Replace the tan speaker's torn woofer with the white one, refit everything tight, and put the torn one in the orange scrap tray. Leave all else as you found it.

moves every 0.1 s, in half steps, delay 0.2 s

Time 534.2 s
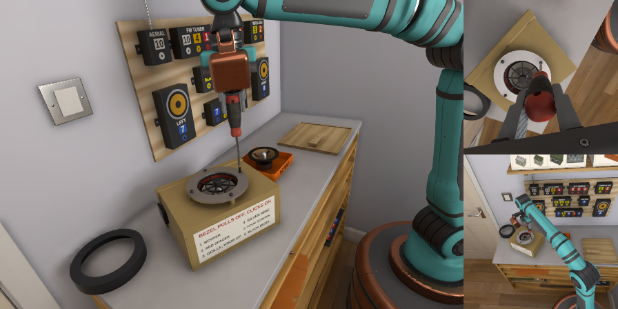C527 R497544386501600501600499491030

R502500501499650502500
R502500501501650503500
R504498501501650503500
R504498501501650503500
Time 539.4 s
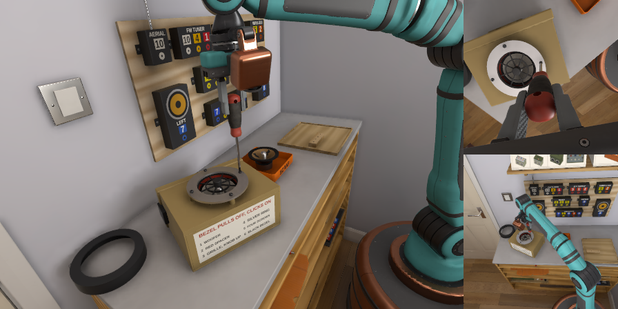C527 R497545386500600500591500542030

R502504501498640499500
R502504501500648500500
R502502501500652500500
R502502501500652500500
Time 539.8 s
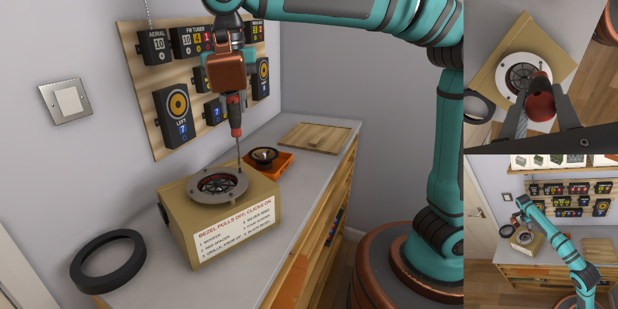C527 R497545386500600500598500482030

R502504501500654500500
R504504501502654501500
R504502501502654501500
R502502501502652501500
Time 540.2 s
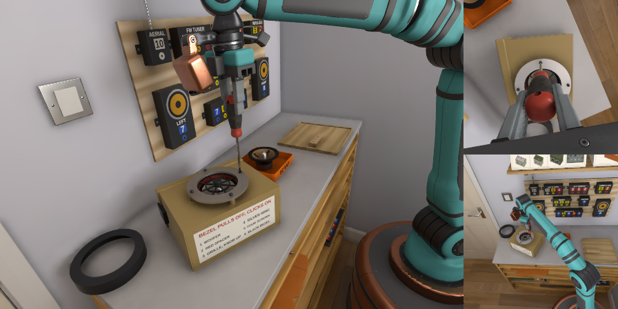C527 R497545386501600500545499411030

R501502503503652499500
R501504503503652499500
R503502503503652499500
R504502501503652499500
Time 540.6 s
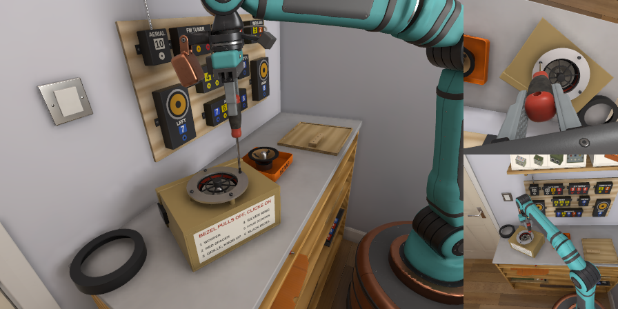C527 R497545386501600499474499403030

R504502501503654499500
R504502501503654499500
R504502501503654499500
R504502501503652499500
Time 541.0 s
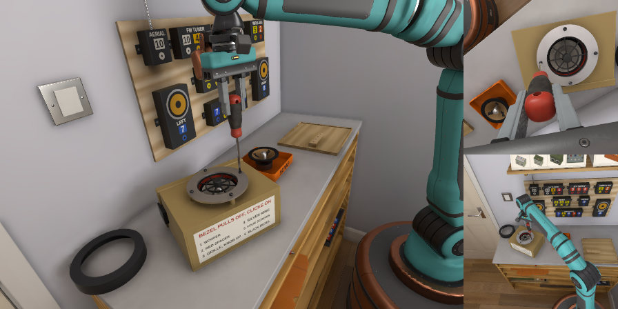C527 R497545386500600499407500463030

R504502501503652499500
R504502501501652498500
R504502501501652496500
R504502501501650496500
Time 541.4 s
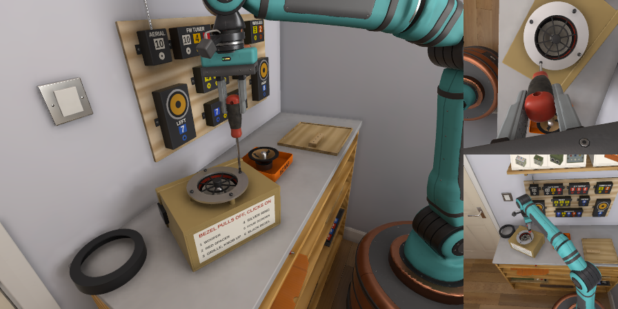C527 R497545386499600499406500534030

R504502501501616496500
R504502501501572498500
hold
hold
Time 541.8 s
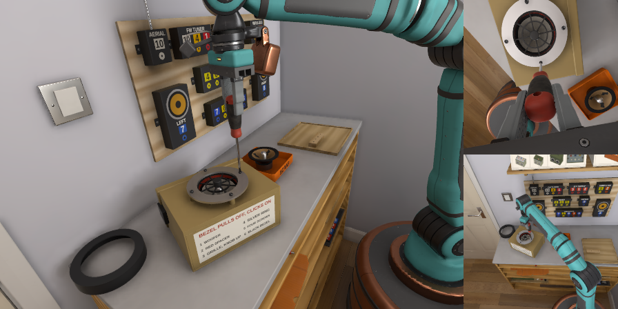C527 R497545386499600500453500588030

hold
hold
R502496501
R502488501501494498500
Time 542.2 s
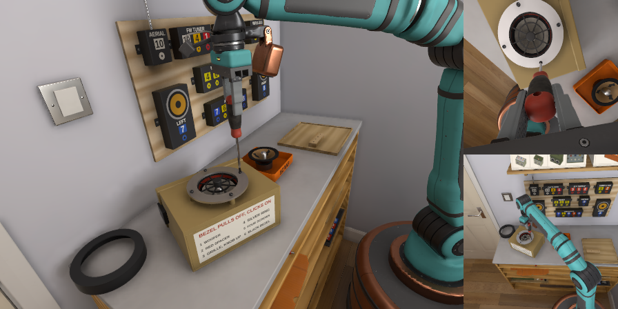C527 R497545386499600499461500592030

R502488501501454498500
R504488501501410498500
R504492501500376500500
R504494501500360500500
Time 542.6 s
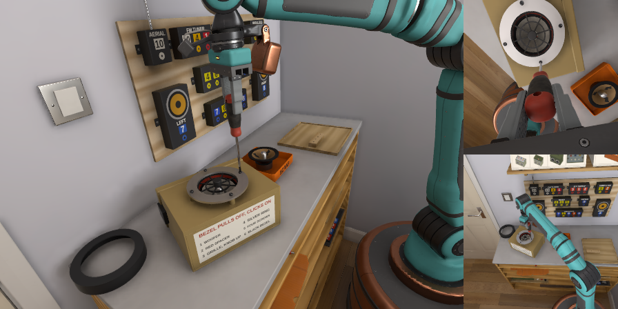C527 R497544386500600500450500586030

R504496501499352502500
R504496501499350502500
R504498501499350502500
R504498501500350500500
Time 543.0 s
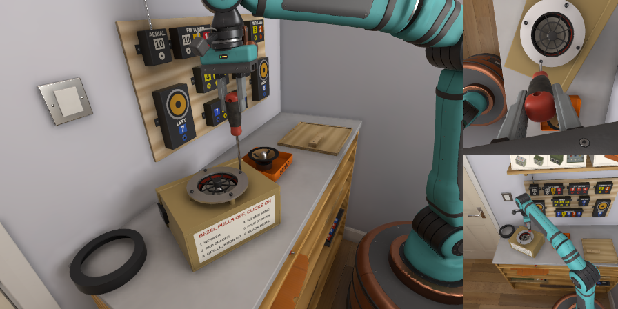C527 R497544386501600500404501528030

R504498501500350500500
R504496501499350502500
R504496501499350502500
R504496501499350502500
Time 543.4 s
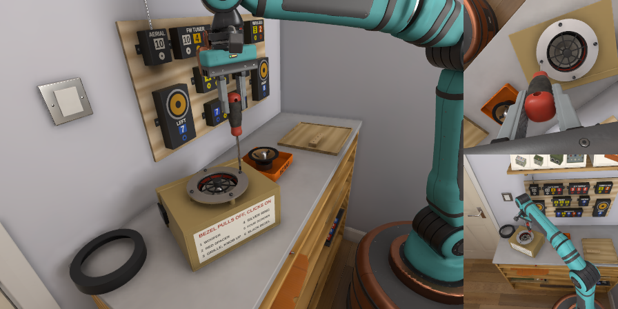C527 R497544386501600500414501448030

R504496501500350500500
R502498501500350500500
R502498501500350500500
R502498501500350500500
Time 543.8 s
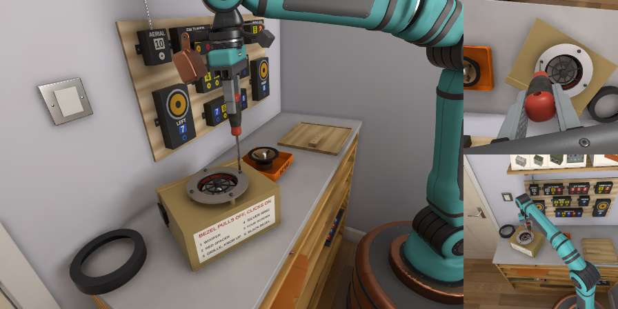C527 R497544386500600500480500402030

R504496501498350499500
R504496501498350499500
R504496501498350499500
R502498501500350500500
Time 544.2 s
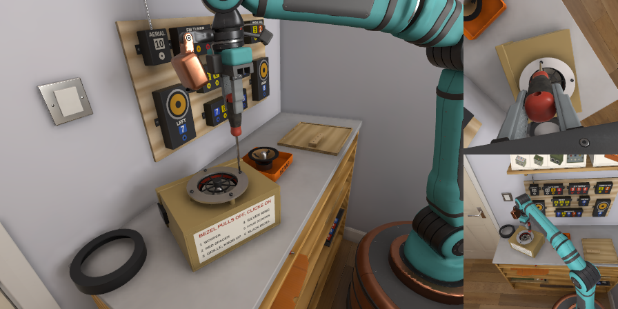C527 R497544386500600500566500425030

R502498501500350500500
R502498501500348500500
R502498501500354500500
R504502501500390500500
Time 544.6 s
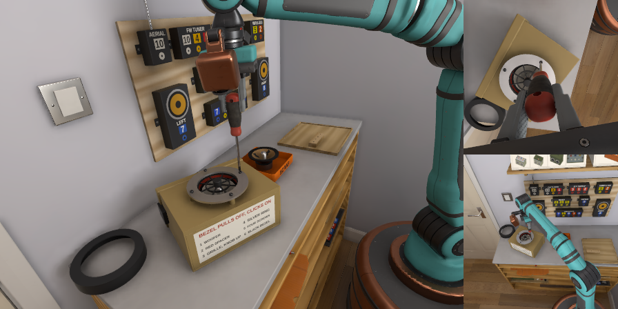C527 R497544386500600500600500498030

R504508501500440500500
R504510501500512500500
R502506501500574500500
R502504501500616500500
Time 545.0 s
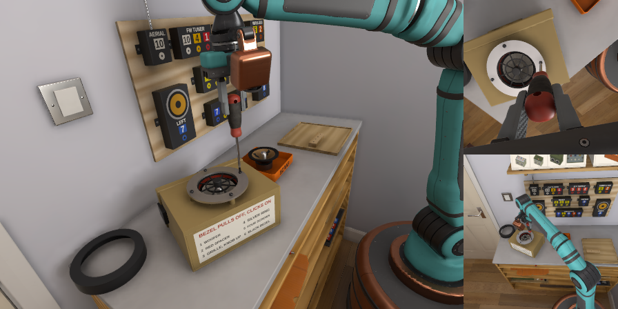C527 R497545386500600500591500542030

R502504501500636500500
R504504501500642500500
R504504501500644500500
R504504501500646500500
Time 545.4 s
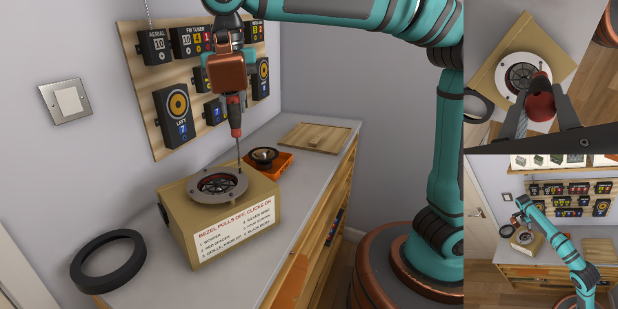C527 R497545386500600500599500485030

R502504501500646500500
R502504501500646500500
R502504501502646501500
R504504501502648501500
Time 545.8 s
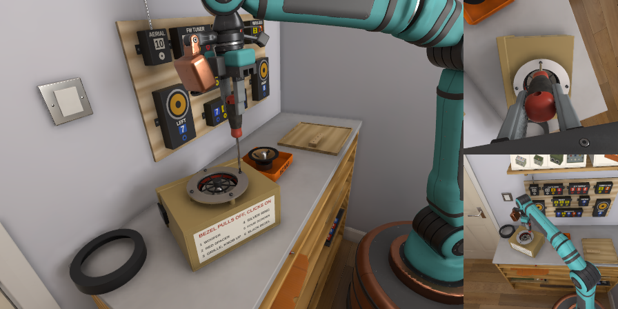C527 R497545386500600500559499419030

R504504501502648501500
R504504501502648501500
R502504501503646499500
R502504501503646499500
